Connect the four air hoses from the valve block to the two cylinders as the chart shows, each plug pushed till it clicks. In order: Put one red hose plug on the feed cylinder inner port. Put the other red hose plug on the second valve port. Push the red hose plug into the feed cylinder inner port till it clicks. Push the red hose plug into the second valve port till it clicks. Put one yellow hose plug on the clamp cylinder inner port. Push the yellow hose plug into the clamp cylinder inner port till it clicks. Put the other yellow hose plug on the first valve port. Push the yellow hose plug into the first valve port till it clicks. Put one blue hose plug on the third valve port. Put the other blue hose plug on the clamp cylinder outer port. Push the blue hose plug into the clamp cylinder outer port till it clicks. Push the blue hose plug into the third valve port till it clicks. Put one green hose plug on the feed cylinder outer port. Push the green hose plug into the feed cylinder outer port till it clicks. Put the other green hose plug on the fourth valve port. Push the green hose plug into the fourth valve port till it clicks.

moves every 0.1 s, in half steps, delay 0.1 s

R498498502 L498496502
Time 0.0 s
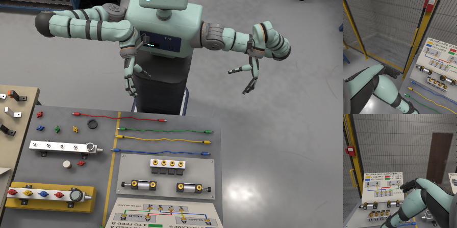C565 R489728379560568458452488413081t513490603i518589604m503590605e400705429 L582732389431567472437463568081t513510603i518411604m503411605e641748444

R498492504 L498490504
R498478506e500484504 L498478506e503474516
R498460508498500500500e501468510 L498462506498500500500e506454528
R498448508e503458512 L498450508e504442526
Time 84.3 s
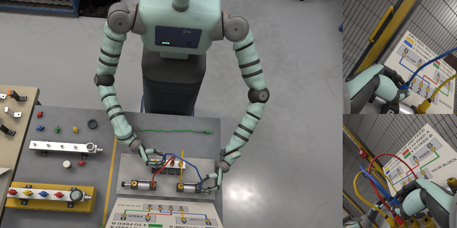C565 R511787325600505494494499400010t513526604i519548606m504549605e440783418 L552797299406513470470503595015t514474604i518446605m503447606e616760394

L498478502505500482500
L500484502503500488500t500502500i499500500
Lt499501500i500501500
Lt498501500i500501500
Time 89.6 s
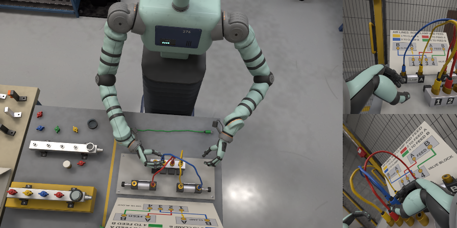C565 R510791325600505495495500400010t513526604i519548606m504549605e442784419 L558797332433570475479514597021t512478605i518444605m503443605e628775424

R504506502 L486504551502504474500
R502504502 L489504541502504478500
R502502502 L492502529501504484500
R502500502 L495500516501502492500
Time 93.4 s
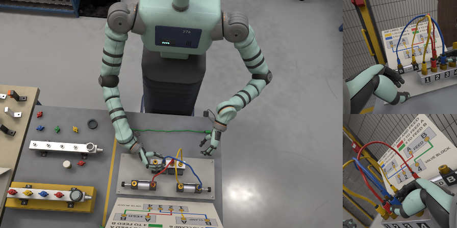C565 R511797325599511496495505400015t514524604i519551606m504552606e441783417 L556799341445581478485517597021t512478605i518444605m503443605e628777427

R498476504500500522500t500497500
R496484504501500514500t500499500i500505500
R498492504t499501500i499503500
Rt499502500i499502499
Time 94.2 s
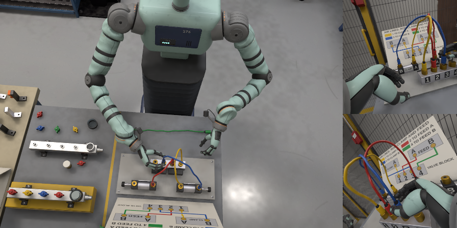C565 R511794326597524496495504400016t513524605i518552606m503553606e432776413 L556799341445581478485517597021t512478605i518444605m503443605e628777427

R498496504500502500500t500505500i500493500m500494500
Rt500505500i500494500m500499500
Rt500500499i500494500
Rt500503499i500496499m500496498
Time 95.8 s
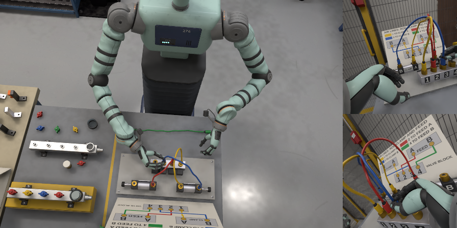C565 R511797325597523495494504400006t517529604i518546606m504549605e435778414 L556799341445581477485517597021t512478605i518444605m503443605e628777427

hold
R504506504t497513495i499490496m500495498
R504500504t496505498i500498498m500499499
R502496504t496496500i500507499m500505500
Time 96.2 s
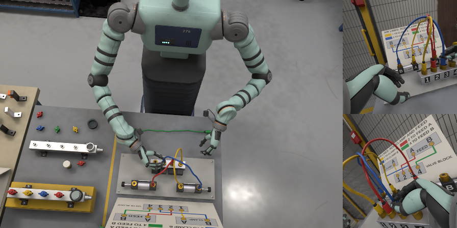C565 R511796325597523495494504400006t516529604i518547606m504550605e434778414 L556799341445581478485517597021t512478605i518444605m503443605e628777427

R502494504t496493501i500510500m500506500
R496492504t496493500i500510500m500506500
R488492505t496493500i500506500
R476488504t499498500i500502500m500501500
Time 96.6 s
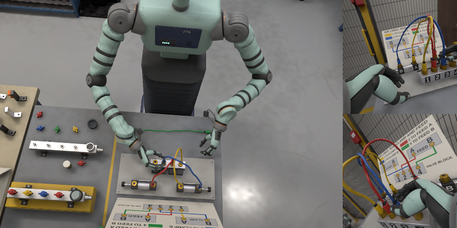C565 R510796326597524495494505400021t512523604i518557605m504556605e432777414 L556799341445581478484517597021t512478605i518444605m503443605e628777427

R464484503
R456482505i500499500
R454482505i500499500
R470488504
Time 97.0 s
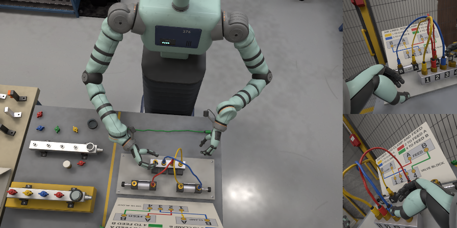C565 R501793326597524495494505400022t512522604i518556605m504556605e427775417 L556799341445581478485517597021t512478605i518444605m503443605e628777427

hold
hold
R502496502
R500496504500500502500t501499500i500501500m500501500e492490495
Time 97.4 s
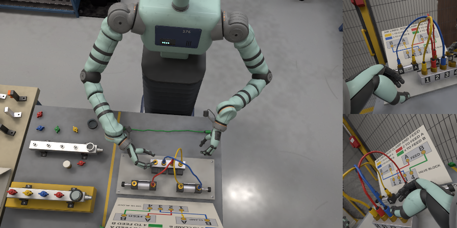C565 R500792326597524495494505400021t512522604i518556605m504556605e426775417 L556799341445581478485517597021t512478605i518444605m503443605e628777427

R489496513499498512500 L496498500
R480498527500498522500 L492498497
R471498536500500530500 L490498495
R469496542500498534500 L490496493
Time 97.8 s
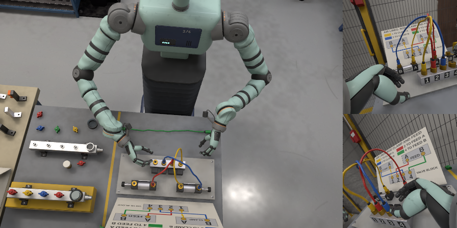C565 R495793331592538495494503400023t513521604i518557605m504557605e415765416 L554799340445581478485517597021t512478605i518444605m503443605e627777426

R469496544501496536500 L490496493
R471498544501498536500 L490498493
R471498544499498536500 L490498493
R469496542499498538500 L491496491
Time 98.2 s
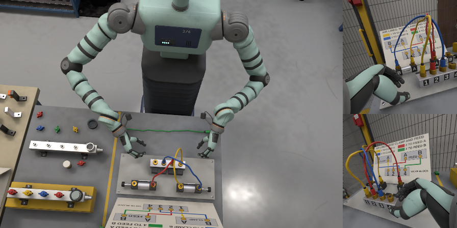C565 R488794340578562496494501400023t513521604i518557605m504557605e407760421 L552799338445581478485517597021t512478605i518444605m503443605e624778424

R467498542499498538500 L491496491
R469500542501498538500 L491498491
R471500542501498538500 L491498491
R471500542501498536500 L490498493
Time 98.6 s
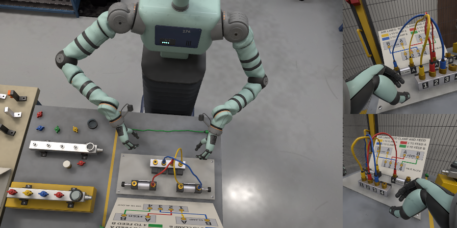C565 R480794349557582496495499400023t513521604i518557605m504557605e402755425 L550799336445581478485517597021t512478605i518444605m503443605e622779421

R471500542501498536500 L490496493
R471500542501498538500 L492496493
R471500544501498538500 L492498495
R471502544501498538500 L492498495
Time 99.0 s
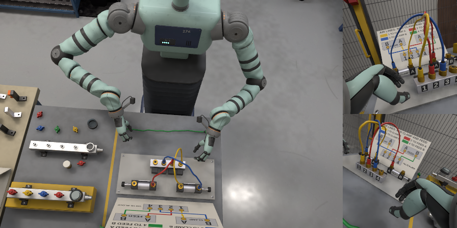C565 R472795358533594496496498400023t513521604i518557605m504557605e399751428 L548799334445581478485517597021t512478605i518444605m503443605e620779419

R471504542501498538500 L492498495
R473506542501498538500 L492498495
R473516540501498536500 L494496496
R475526536502498532500 L496496496
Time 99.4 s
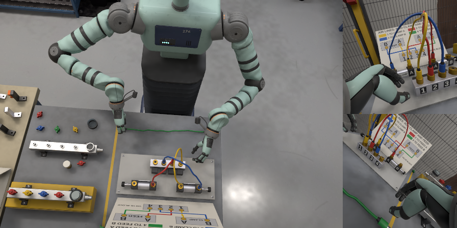C565 R464798366505600496498496400023t513521604i518557605m504557605e398749429 L546799332445581478485517597021t512478605i518444605m503443605e618779418

R484536525502498522500 L496498498
R491540513 L494498498
R498526506502500504500
hold
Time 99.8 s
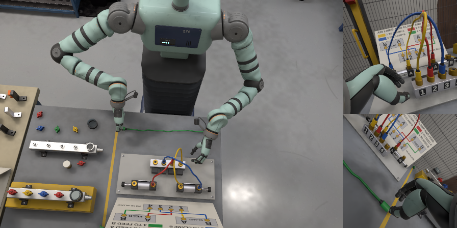C565 R461805370495600497499497400023t513521604i518557605m504557605e399753431 L545799332445581478485517597021t512478605i518444605m503443605e617779417

R500498502 L502496502
hold
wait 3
R502498500
hold
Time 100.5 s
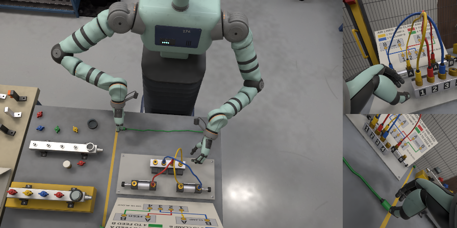C565 R461806369495600497499497400023t513521604i518557605m504557605e399753431 L545799332445581478485517597021t512478605i518444605m503443605e617779417

hold
R504512502
R504526502498498500500
R504532502
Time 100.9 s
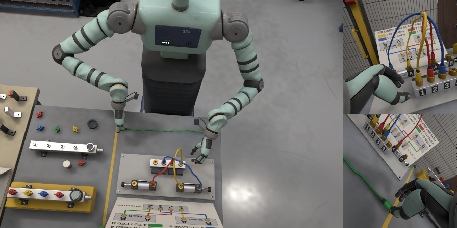C565 R462809369495600497500497400023t513521604i518557605m504557605e400755431 L545799332445581478485517597021t512478605i518444605m503443605e617779417

R504532502
R504524502
R504516500500498498500
hold
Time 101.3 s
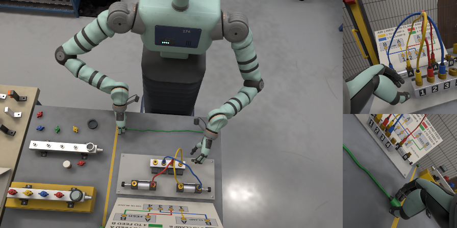C565 R463815369495600497500497400023t513521604i518557605m504557605e401758432 L545799332445581478485517597021t512478605i518444605m503443605e617779417

R500500502
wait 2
Rt499503500i500498500m500498500
Rt499505500i500496500m500495500
hold
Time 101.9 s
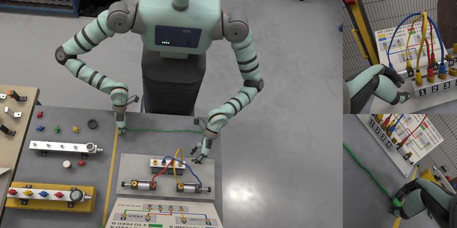C565 R463815369496600497501497400022t513522604i518556605m504556605e401758432 L545799332445581478485517597021t512478605i518444605m503443605e617779417

Rt500505500i500496500m500495500
Rt500504500i500496500m500495500
Rt500503500i500496500m500497500
Rt500501500i500499500m500499500
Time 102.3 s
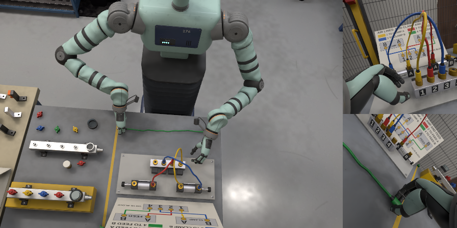C565 R463815369496600497501497400014t513526605i518552605m504551606e401758432 L545799332445581478485517597021t512478605i518444605m503443605e617779417

Rt501510497i500496498m500498498
Rt502518493i499491496m500495497
Rt503523491i499487495m500493497
Rt502521492
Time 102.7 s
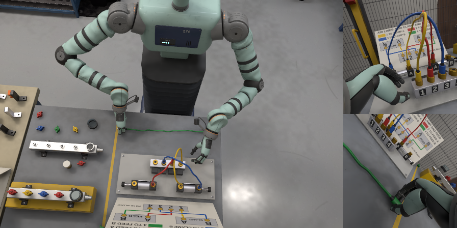C565 R463815369496600497501497400011t513528604i517551605m504551605e401758432 L545799332445581478485517597021t512478605i518444605m503443605e617779417

Rm500492497
hold
hold
hold
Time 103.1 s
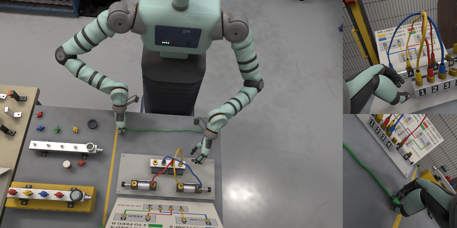C565 R463815369496600497501497400010t513528604i517551605m503551605e401758432 L545799332445581478485517597021t512478605i518444605m503443605e617779417

hold
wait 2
R500476502496502494500
R500456502493506485500
R500446496491508479500e479470509
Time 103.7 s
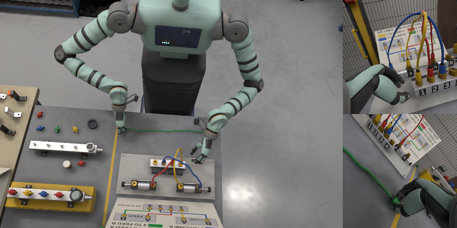C565 R463811369501600494498494400010t513528604i517551605m503551605e399756434 L545799331445581478485517597021t512478605i518444605m503443605e617779417

R501444488490510473500e479468509
R502450476488512471500
R504458468488512469500
R507470462488512469500
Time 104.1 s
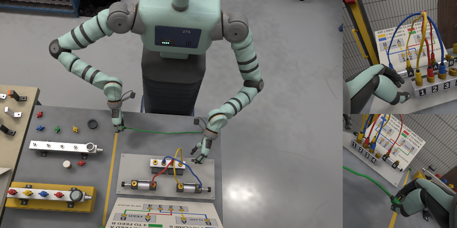C565 R464800364522597486488488401010t513528604i517551605m503551605e396751436 L545799332445581477485517597021t512478605i518444605m503443605e617780417

R507480456488512469500
R509486453486512469500t501520492
R510486451486512469500
R509488453486512469500
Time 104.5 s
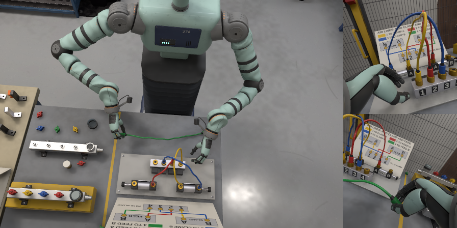C565 R466797353542587475475484404010t512528604i517551605m503551605e398756436 L545799332445581478485517597021t512478605i518444605m503443605e617780417

R509488453486512469500
R510488451488512469500e525534494
R510490451488512469500e529536492
R512490451486512469500e535544492
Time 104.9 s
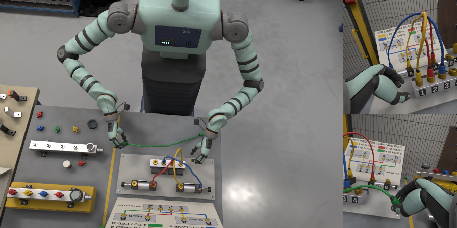C565 R469794341558572463463484409010t512528604i517551605m503551605e404763435 L545799332445581477485517597021t512478605i518444605m503443605e617779417

R512488451486512469500e541548493
R512488451486514469500e547550491
R512490451486514469500
R514490451486512469500
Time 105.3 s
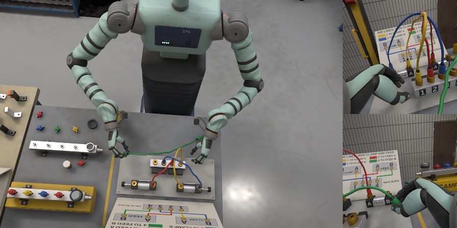C565 R472792329570553451451486414010t512528604i517551605m503551605e413773433 L545799332445581478485517597021t512478605i518444605m503443605e617780417

R514490451488512469500
R514490451488514469500
R512490451486514469500
R514490451486514469500
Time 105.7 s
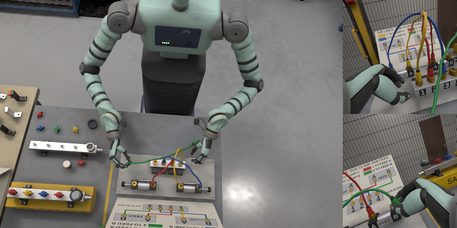C565 R474789317575530441441491420010t512528604i517551605m503551605e427782429 L545799332445581478484517597021t512478605i518444605m503443605e617780417

R514490449488514469500
R516500451488512471500
R519510455490510475500
R520520467495508486500
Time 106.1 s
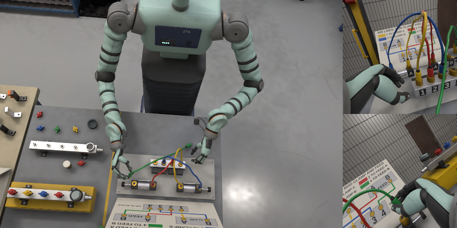C565 R477789306574509434433499425010t511528604i517551605m503551605e444787424 L545799332445581478484517597021t512478605i518444605m503443605e617780417

R520524477498504494500
R513516491498502498500
hold
R500498502
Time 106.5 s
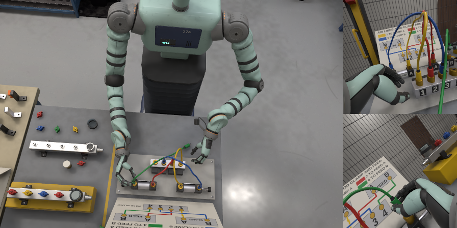C565 R480793303573506432432500427010t511528604i517551605m503551605e451788421 L545799332445581478484517597021t512478605i518444605m503443605e617780417

hold
hold
hold
hold
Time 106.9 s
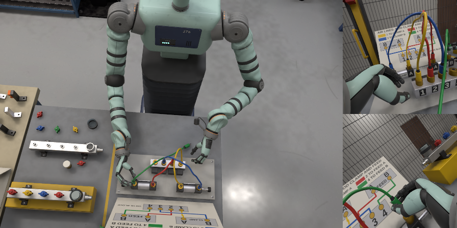C565 R480793302573506432432500427010t511528604i517551605m503551605e452788421 L545799332445581478485517597021t512478605i518444605m503443605e617780417

hold
hold
hold
hold
